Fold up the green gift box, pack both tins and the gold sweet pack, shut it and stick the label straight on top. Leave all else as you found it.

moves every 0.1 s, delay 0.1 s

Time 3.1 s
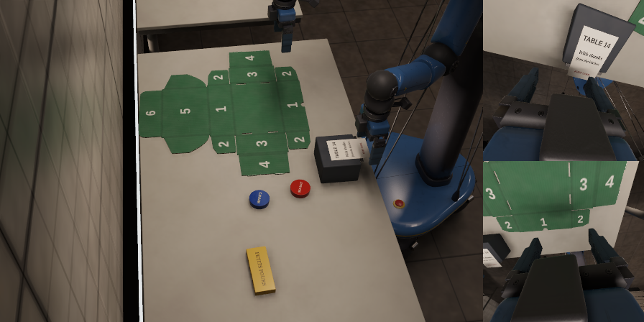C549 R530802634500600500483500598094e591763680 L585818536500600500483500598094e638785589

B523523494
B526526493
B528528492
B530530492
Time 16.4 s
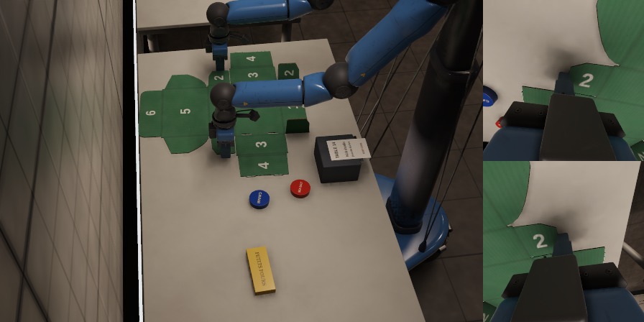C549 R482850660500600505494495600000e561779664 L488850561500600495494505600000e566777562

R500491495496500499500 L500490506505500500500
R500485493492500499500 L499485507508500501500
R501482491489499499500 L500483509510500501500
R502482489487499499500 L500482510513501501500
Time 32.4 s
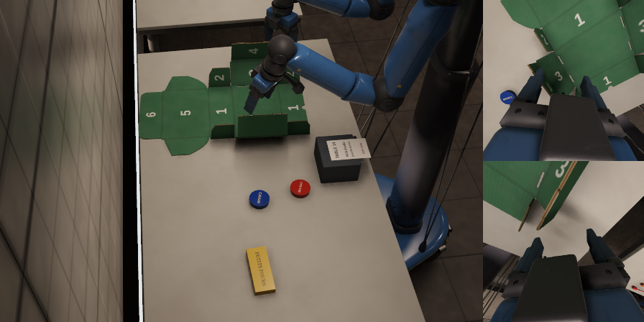C549 R537828661498600499419499559088e615792669 L510816586474595518570506571074e599790564

R529495471503474501500 L498525549500530501500
R511498472501472501500 L500528547499530498500
R493501474500471500500 L501530545498529495500
R482502477499472499500 L502531541497528494500
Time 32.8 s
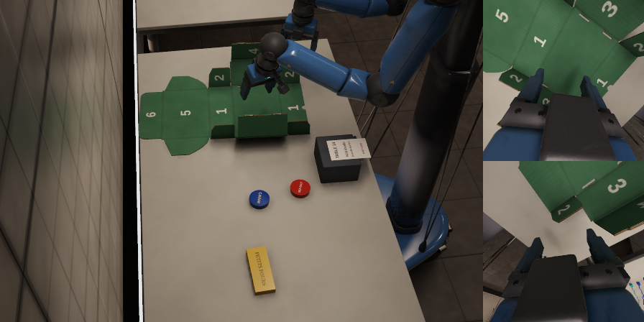C549 R544827648496600501402495520088e619791672 L511827606486596525594505533074e593789568

R481502481499477499500 L502526533498524495500
R486501486499483499500 L502519523499517496500
R494500492500491500500 L503509512499509498500
hold
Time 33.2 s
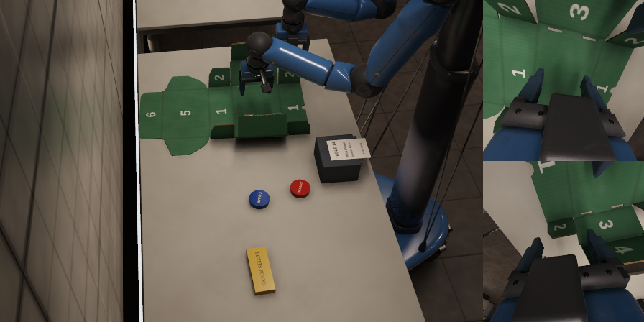C549 R538827642497600500400497494088e611792670 L511836617499597524600500506074e586786573

R501499500
hold
hold
hold
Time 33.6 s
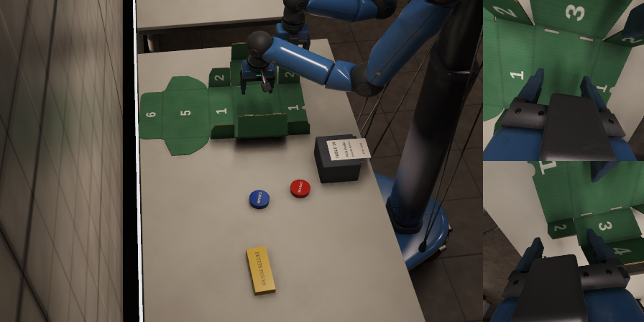C549 R538827642497600500400496494088e611792670 L512836617498597524600500506074e586786573

R499501500 L498501500
R499501500 L498501500
hold
hold
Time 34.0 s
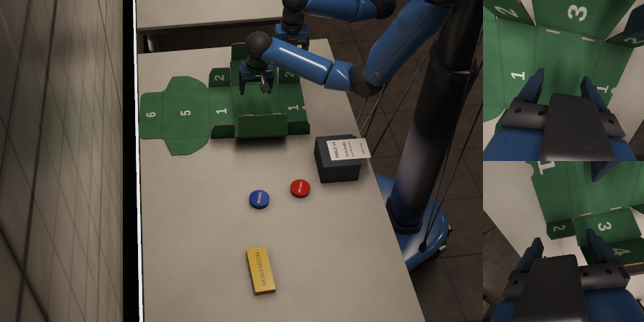C549 R537828642497600500400497494088e611792670 L511836617498597524600500506074e586786573

R502505500500500498500 L501506499
R503511499500500496500 L501514499
R501518499 L501522499
R500524500 L501526499
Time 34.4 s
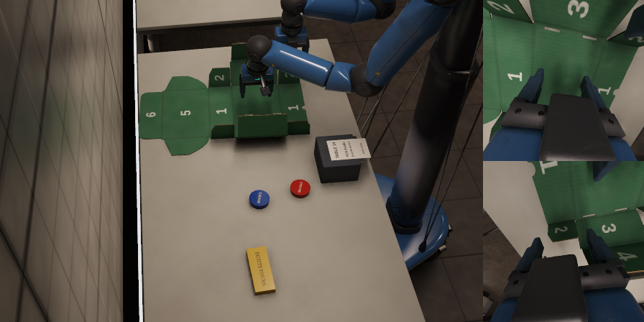C549 R538832642500600500400500494088e611792670 L511842617498597524600500506074e586786573

R500527500 L501527499
R499526500 L501525499
R495521500 L501515500
R490514500 L501514499
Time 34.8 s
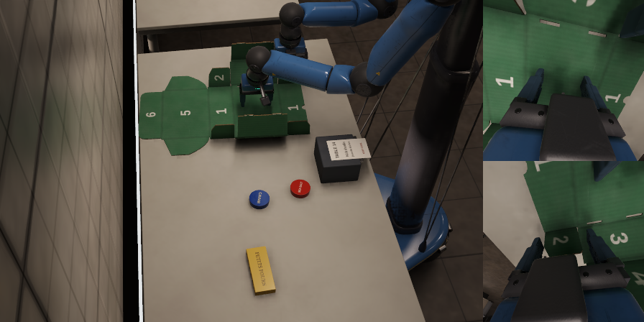C549 R538843642500600500400500494088e612792670 L511849617498597524600500506074e586786573

R487501499
R487489499
R485483499
R484482499
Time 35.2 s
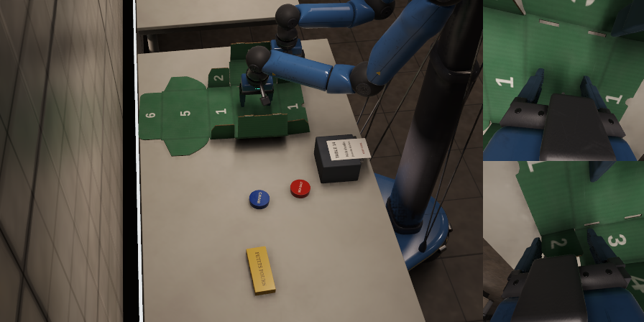C549 R535841642501600500400501494089e608792669 L511849617498597524600500507074e585786573

R480481499
R476482498
R473486497
R472490497
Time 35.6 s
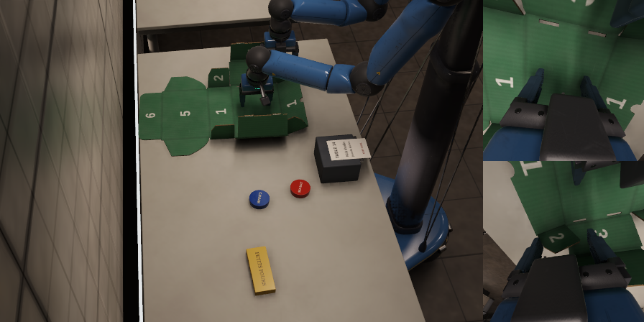C549 R528833641502600500400502494089e600792666 L511849617498597524600500507074e585786573

R471493496
R470496496
R471501496
R473504496
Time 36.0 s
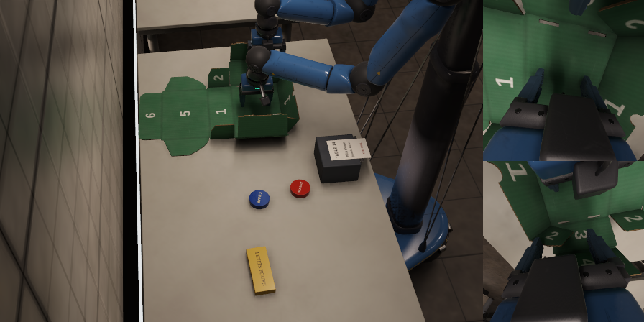C549 R517830640501600500400501494088e590790663 L511849617498597524600500507074e585786573

R475507497
R478506498
R486496499
R489484499
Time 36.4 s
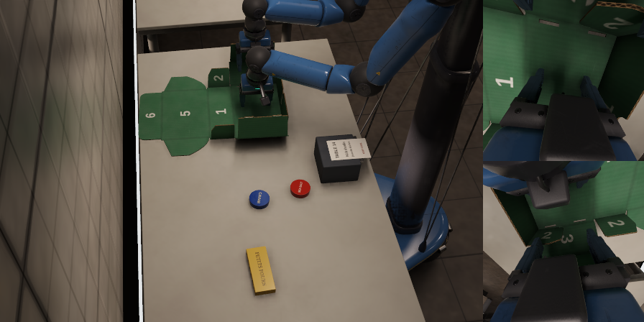C549 R510830639501600500400501494088e583788661 L511849617498597524600500507074e586786573

R476485500
R459493500
R451500500
R451504500
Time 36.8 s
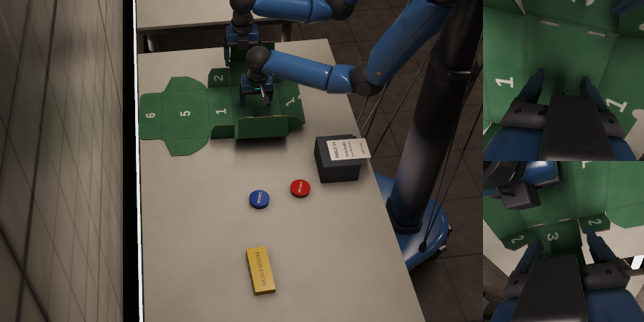C549 R495826638500600500400500494088e570784659 L511849617498597524600500507074e586786573

R460504500
R470503500
R483502500
hold
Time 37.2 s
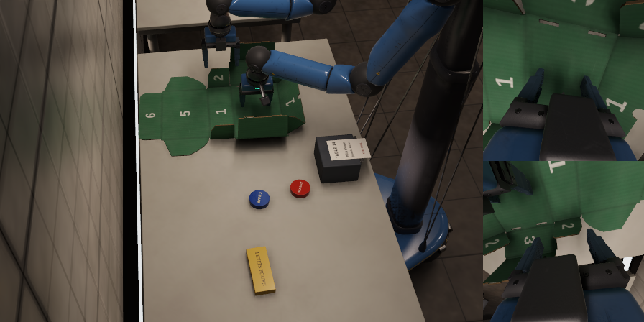C549 R483827638500600500400500494088e559777657 L511849617498597524600500507074e586786573

hold
hold
hold
hold
R497503500
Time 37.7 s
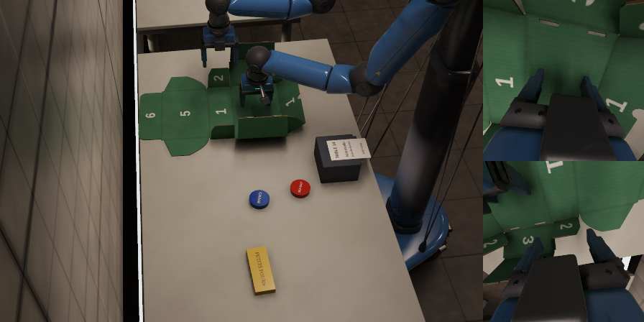C549 R483827638500600500400500494088e559778657 L511849617498597524600500507074e586786573

R496503499
hold
hold
hold
R496508500500499499500
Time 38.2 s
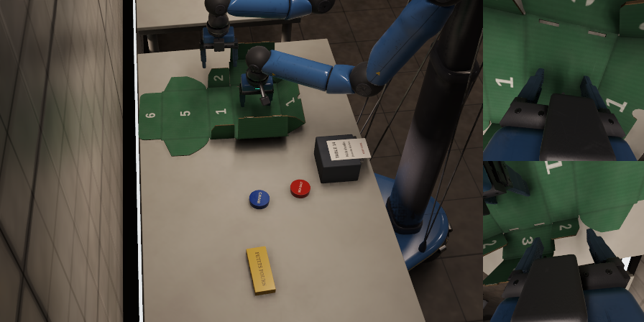C549 R482827638500600500400500494088e559777657 L511849617498597524600500507074e586786573

R495515500
R496521500
R497525500
R498528500
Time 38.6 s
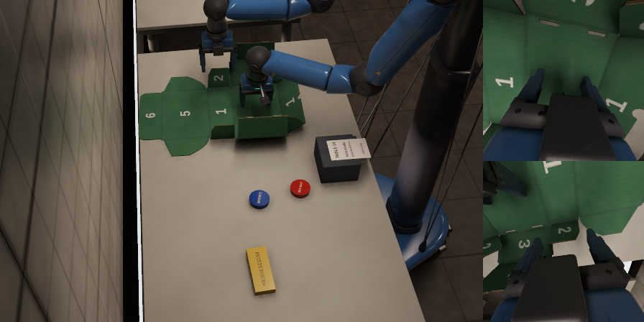C549 R481834638501600500400501493088e558777657 L511849617498597524600500507074e586786573

R499527500
R503522501
R507515501
R508502501
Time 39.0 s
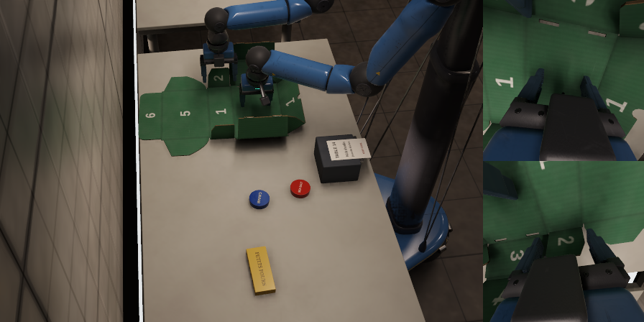C549 R483844638501600500400501493088e560778657 L511849617498597524600500507074e586786573

R508490501
R511486501 L502514500500501500500
R514486501
R517486501
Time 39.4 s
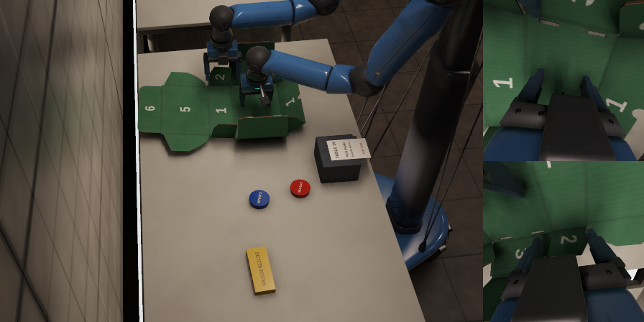C549 R486839638498600499400498493089e564781658 L511849617498597524600500507074e586786573

R520487501501501497500
R523490499501505497500
R525493497500510497500
R526497496500513497500
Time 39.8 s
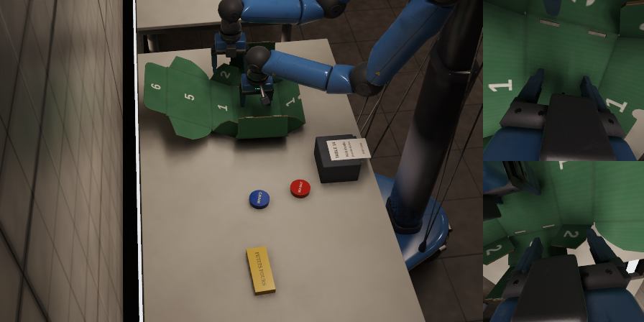C549 R493832638497600500400497498089e572784659 L511849617498597524600500507074e586786573

R526500495500514496500
R526504495500513496500
R524507496500512496500
R522510498500508496500
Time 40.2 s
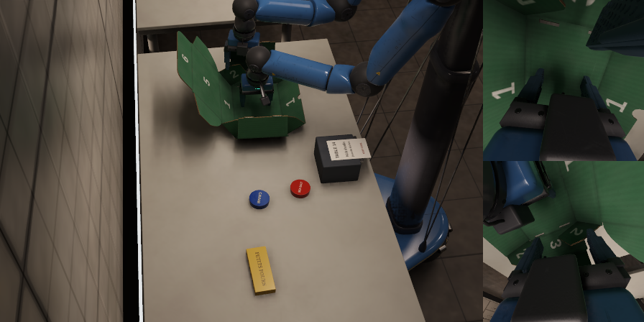C549 R504830635497600500402497518088e580787659 L511849617498597524600500507074e585786573

R519512500
R513512501
R507512501
hold
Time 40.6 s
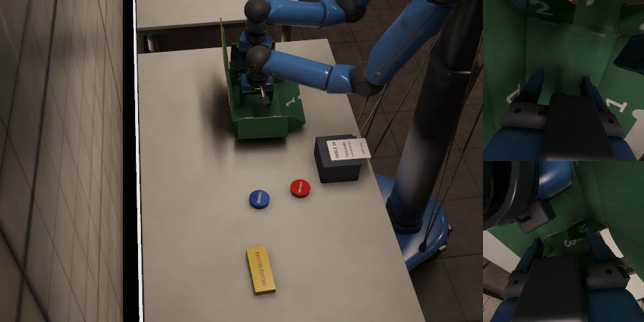C549 R511832635498600501403498523087e585789661 L511849617498597524600500507074e585786573

R500509501
hold
hold
L502500500
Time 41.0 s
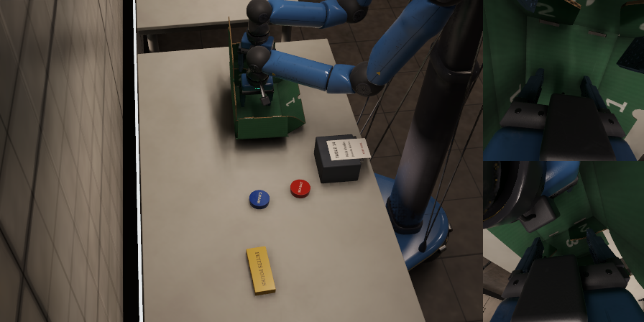C549 R512832635498600501403497523087e586789661 L511849617498597524600500507074e585786573

L502484498
L501464492499500500500
L506454481497500500500
L514460467494500500500
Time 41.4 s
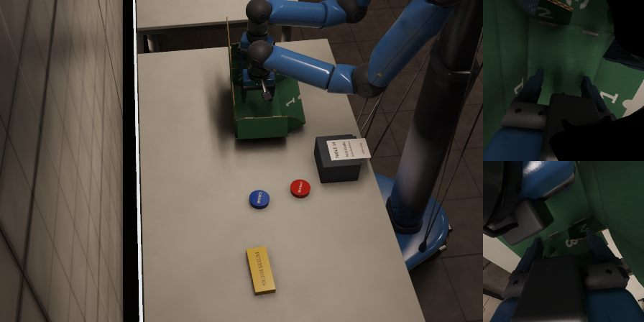C549 R511832635498600501403497523087e586789661 L513838614499597523600500506074e589787571

L520470455491500499500
L524477451491500500500
L527482451491500502500
L533494454491500502500
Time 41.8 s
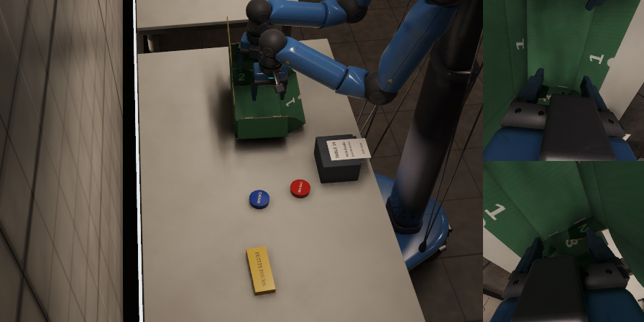C549 R511832635498600501403497523087e586789661 L523825595497599511600502506074e600790566

L535507459492500501500
L522520474494500497500
L505527490496500494500
L487517498
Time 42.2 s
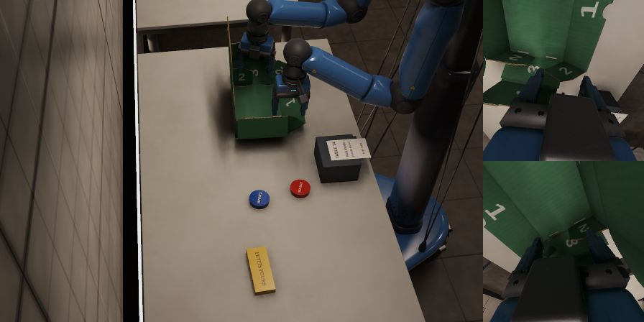C549 R511832635498600501403497523087e586789661 L535829581498600502600502506074e610792562

L474502500
L471496500
L473497501
L475500501
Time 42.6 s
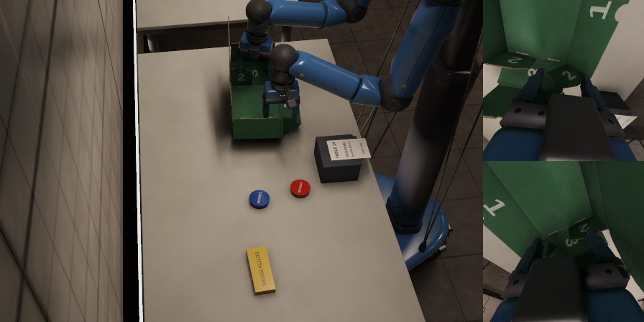C549 R511832635498600501403497523087e586789661 L526830580500600500600500506075e600790564

L475504501
L477507500
L480510500
L486512500
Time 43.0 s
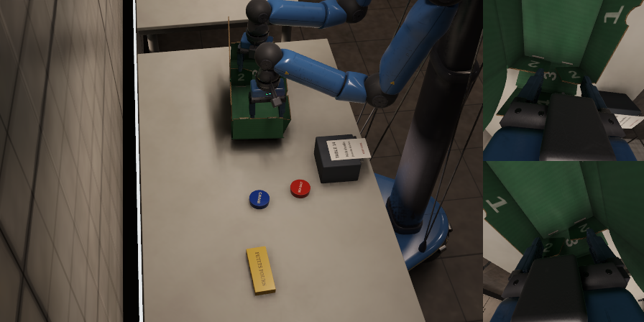C549 R511832635497600501403497523087e586789661 L516830581501600500600499506074e591788566

L494513500
L499512500
hold
hold
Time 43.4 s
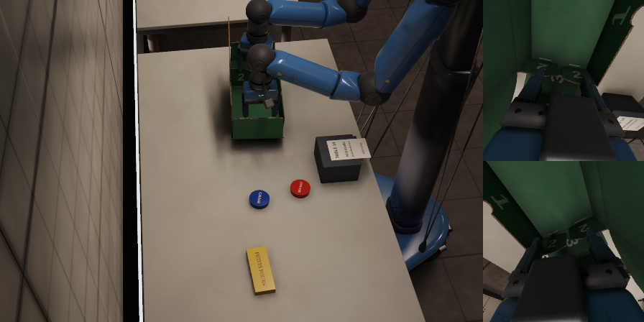C549 R511832635497600501403497523087e586789661 L513831581501600500600499506073e589788566

hold
R500505500499500497460
R500500500499500497460
R500488502497502497460
R501475504494506499500
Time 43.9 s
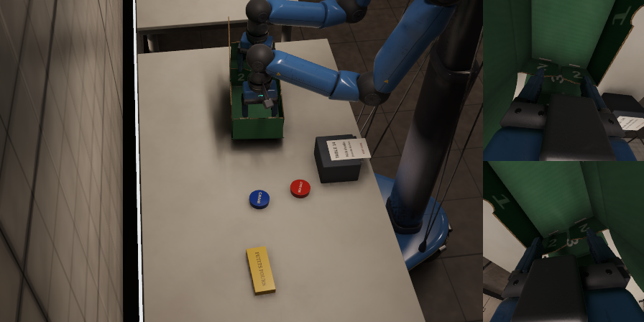C549 R511830636499600498403500524088e585789661 L513831581501600500600499506074e589788566

R502467508489514503500 L503510500
R504465511483521506463
R504466514481524505500
R503471516481524502500
